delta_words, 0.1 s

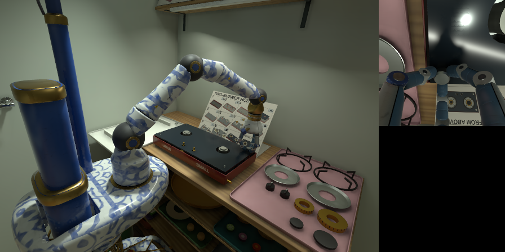R 306 440 811, 1 100 -1, -30 1 95, 19, tips 0 -18 146, 16 8 146, -14 9 146. Base. Camera 527, 2 38 92, 100 -4 0

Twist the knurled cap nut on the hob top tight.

R up 2 cw 26 close 15t500510495i484494492m514491492 B500500500
